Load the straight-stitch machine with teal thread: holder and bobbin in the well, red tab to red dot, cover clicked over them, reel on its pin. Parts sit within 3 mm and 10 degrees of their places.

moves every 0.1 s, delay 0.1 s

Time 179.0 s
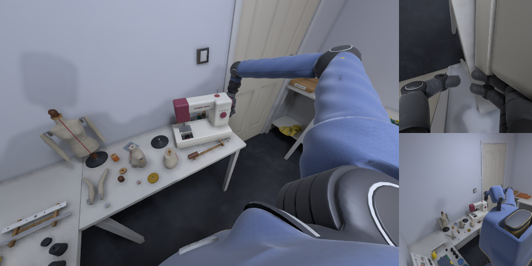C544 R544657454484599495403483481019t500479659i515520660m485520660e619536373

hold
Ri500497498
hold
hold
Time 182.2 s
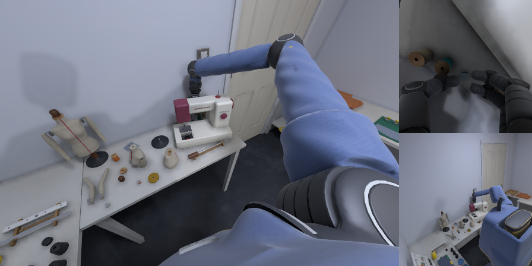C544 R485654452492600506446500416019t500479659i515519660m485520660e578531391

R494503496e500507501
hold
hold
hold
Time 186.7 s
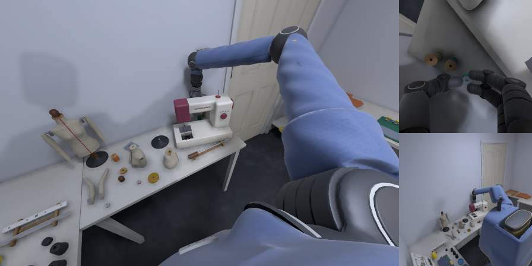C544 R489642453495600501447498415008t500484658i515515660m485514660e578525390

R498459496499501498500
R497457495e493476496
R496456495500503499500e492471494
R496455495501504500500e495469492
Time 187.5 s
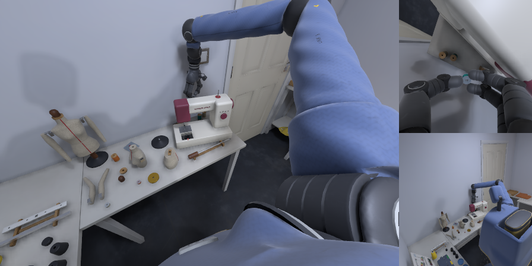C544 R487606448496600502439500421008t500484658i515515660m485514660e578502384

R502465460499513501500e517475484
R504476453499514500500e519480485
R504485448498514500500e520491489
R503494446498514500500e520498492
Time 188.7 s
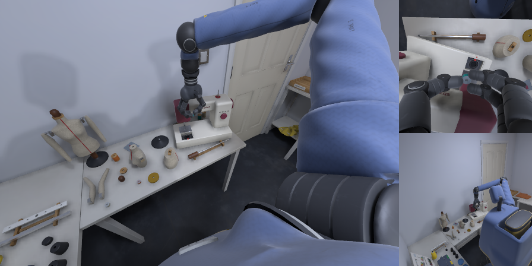C544 R486610396500600500410500456008t500484658i515515660m485514660e589492376

R485549494500501500500e480525517
R485547498e480525516
R486543501e482524514
R490533502e487519510
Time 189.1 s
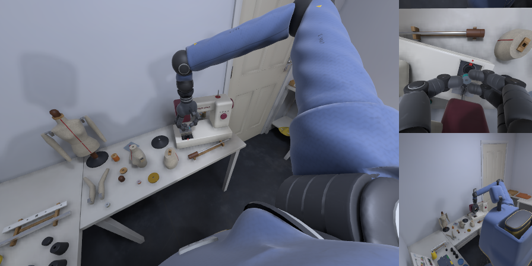C544 R480631394501600500410501457008t500484658i515515660m485514660e580502384

R494522502
R497510500
hold
R499498498500500500500
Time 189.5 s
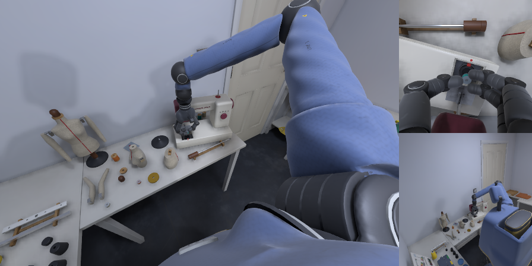C544 R478640395500600500410500457008t500484658i515515660m485514660e575507387

hold
hold
hold
hold
R500505499
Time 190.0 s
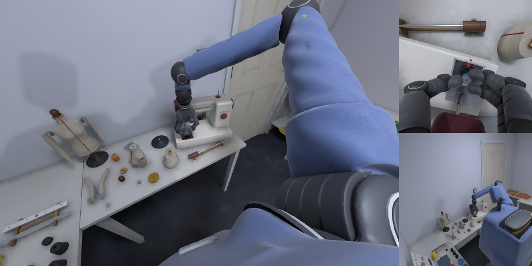C544 R477640395500600500410500457008t500484658i515515660m485514660e575507387

R499512499
R499515499
R499513499
R500510499
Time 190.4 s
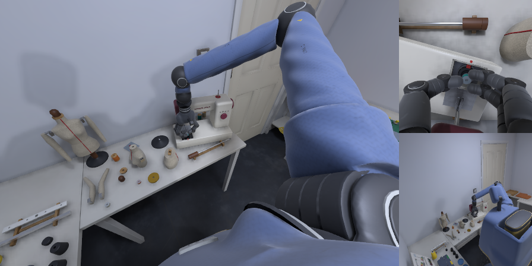C544 R477645395500600500410500457008t500484658i515515660m485514660e574510388

R500508498
R500506499
R499505499
R499503499
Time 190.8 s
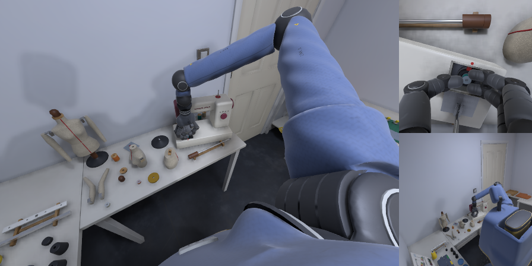C544 R477648395500600500410500457008t500484658i515515660m485514660e574513389

hold
hold
Rt500502499
Rt500501500i500500499m500501500
Rt500498501i500502500m500503501
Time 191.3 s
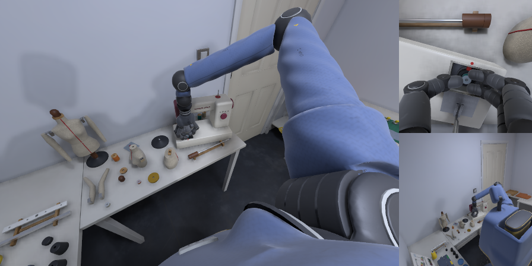C544 R477649396500600500410500457008t500484658i515514660m485513659e574513389

Rt500497501i500503500m500504501
Ri500503500m500505501
Rt500496501m500505501
Rm500505501
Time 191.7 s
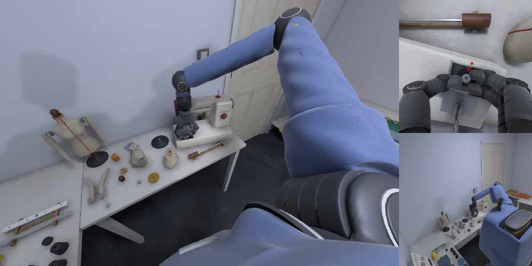C544 R477649396500600500410500457011t500483658i515517660m485515659e573513389

Rt500497501m500504501
hold
Rt500497502m500503502
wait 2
R500494499t500487503i500509500m500512501e502497499
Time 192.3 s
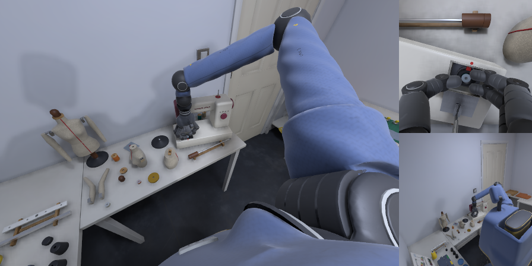C544 R477649396500600500410500457014t500481658i515517660m485518660e573513389

R499487498t500484503i500510500m500515501e502494498
R491480491t500488500m500510500e497490498
R482479484500501500500t500498498m500502499e487489499
R468484480500503500500t500503498m500498499e472491502
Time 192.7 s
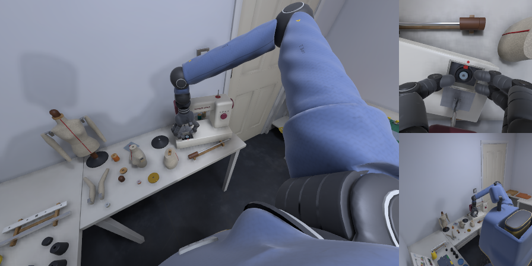C544 R475643393500600500410500457039t500467660i515526660m485531661e573510388

R457492481500506500500
R450497484500510500500t500502500m500498500
R448500488500512500500e451505506
R449500491500512500500e451505504
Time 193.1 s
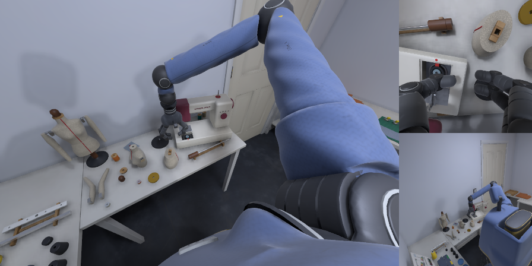C544 R457641387500600500405500467035t500470659i515527660m485528660e557508390

R449500492500512500500e451506502
R449502494500513501500e453510501
R448502496500513501500e454512500
R448503497501512501500e453512498
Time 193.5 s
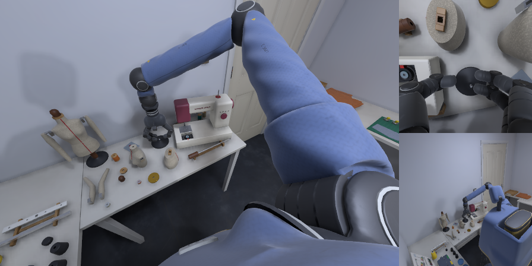C544 R436642384501600500401501486035t500471659i515527660m485528660e536510391

R448504498501512501500e452513496
R448504499501513501500e454514495
R449505499500513501500e455516494
R449506500500512501500e454517492
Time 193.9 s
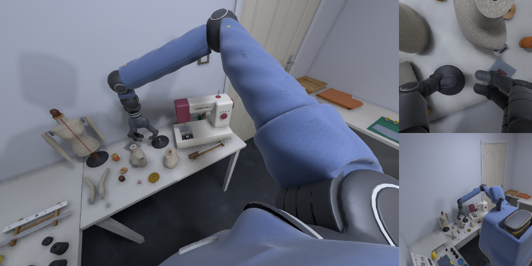C544 R414644384501600500400501504035t500471659i515527660m485528660e516514389

R450508501501511500500e454518490
R452510501e455517488
R457511500501502501500e459517488
R468511499e469513490
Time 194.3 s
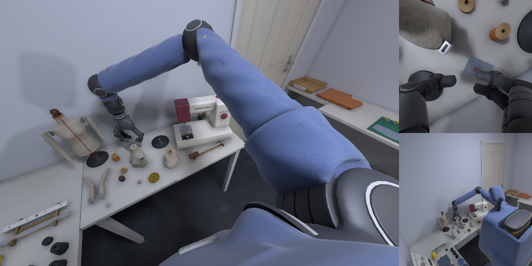C544 R393648385501600499401501517035t500471659i515527660m485528660e496520384

R480509499
R491505499
hold
hold
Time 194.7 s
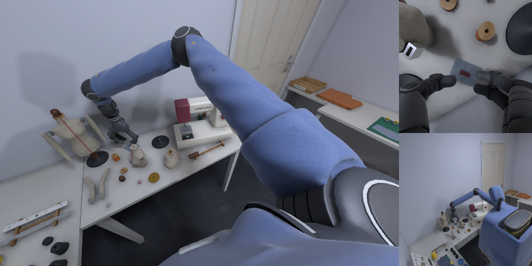C544 R386652385500600500401500517035t500471659i515527660m485528660e487524381

hold
hold
R499499499
R500503498
R501511498
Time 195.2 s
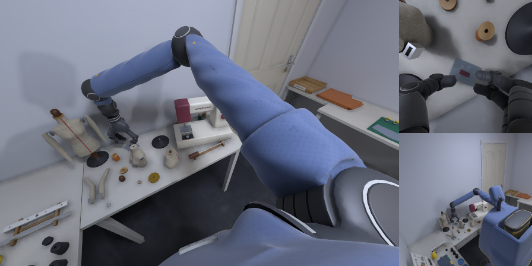C544 R386652385500600500401500516035t500471659i515527660m485528660e487524382

R501518498
R500520498
R500519498
R500516498
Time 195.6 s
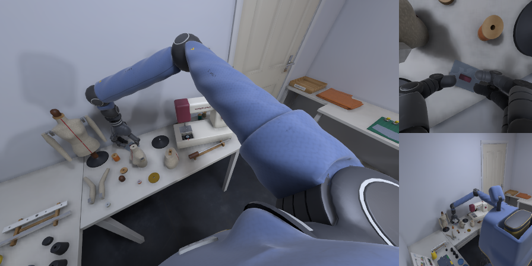C544 R386660385500600500401500517035t500471659i515527660m485528660e487529382

R499510498
hold
hold
hold
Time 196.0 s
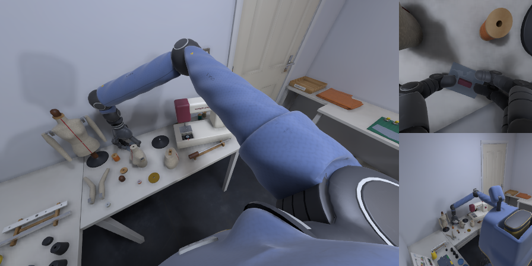C544 R386664384500600500401500516035t500471659i515527660m485528660e486532382

Rt500508500i500492500m500492500
R500499499t500511500i500488500m500488500
Rt500511500
Rt500498499i500501499m500500499
R500500499t500500497i500503499m500498497
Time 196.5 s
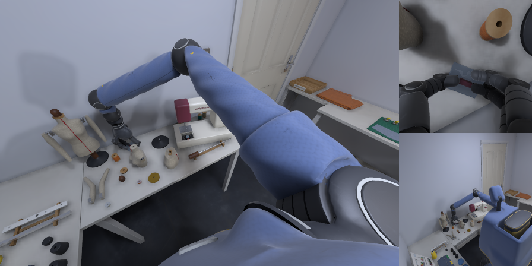C544 R386663385500600500401500516021t500477660i515518660m485522662e486532382

Rt500502496i500502498m500496496
Rt500504497i500499499
Rt500506498i500496499m500494498
R500494499
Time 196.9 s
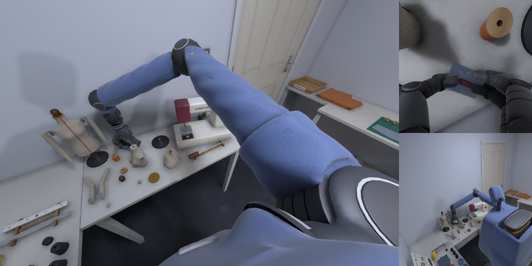C544 R386664385500600500401500516023t500476658i515520658m485522660e486532382

R500488499e498493498
R500477498t500506498i500498500m500492498
R501465498m500492497
R505455499
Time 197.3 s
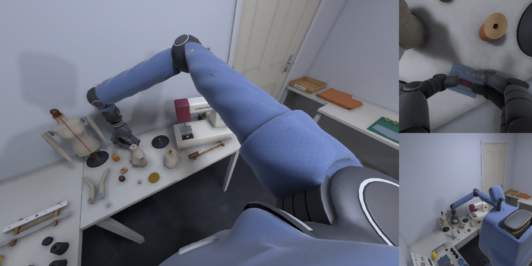C544 R387659384500600500401500516020t500477658i515516658m485523661e487528382

R511451498e514470500
R518450497t500506497i500499500m500491496e520468501
R523452496e525470502
R531457496500498499500
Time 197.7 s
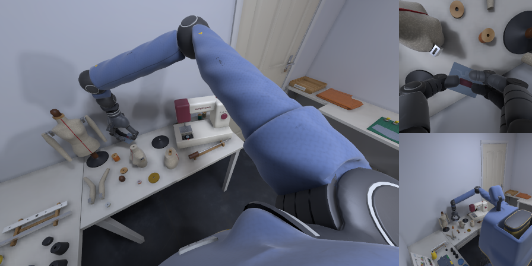C544 R391640384499600500401499516020t500477659i515515658m485523661e494516382

R537463495500494499500
R542469495499490499500
R547475496499488499500e544480505
R550482497499487499500e546484505
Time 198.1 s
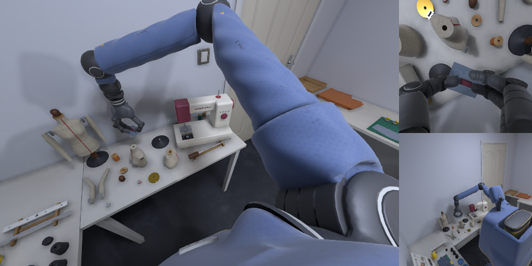C544 R405624382499600501400499509019t500477659i515515658m485523661e510505385

R552489497499487499500e548489505
R553495498500487499500e548494505
R553500500500487499500e548497504
R553504502499487499500e548501504
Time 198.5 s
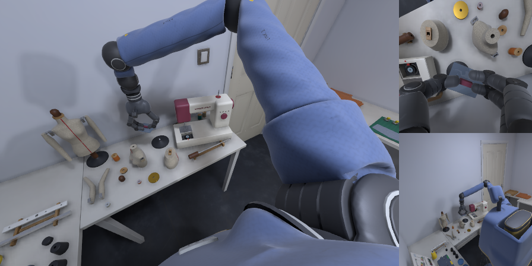C544 R427619382499600501401499490019t500477659i515515658m485523661e531498386

R552509503499488499500e547505503
R550512505500488499500e545508503
R549516507500487499500e544510502
R546519510500487499500e541511501
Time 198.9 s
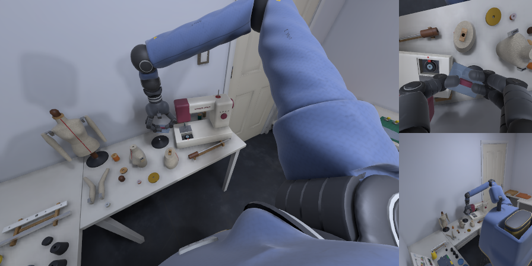C544 R449622383499600500404500472019t500477659i515515658m485523661e551499387

R544524512500488499500e539516501
R540525514500488499500e535517501
R536526516500488500500e531518501
R530522514500490500500e525515500
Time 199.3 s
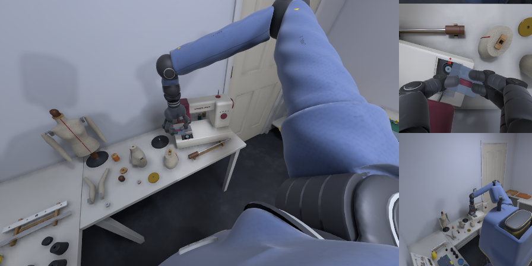C544 R467632389500600500411500455019t500477659i515515658m485523661e568504387

R523516508500493499500
R514508503
R505501500501499500500
Rt500506498m500490496
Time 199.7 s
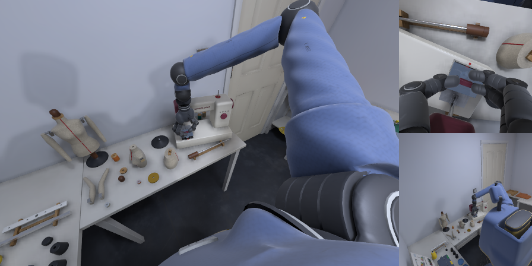C544 R477640393500600500416500445019t500477659i515515658m485523661e576509387

hold
hold
hold
hold
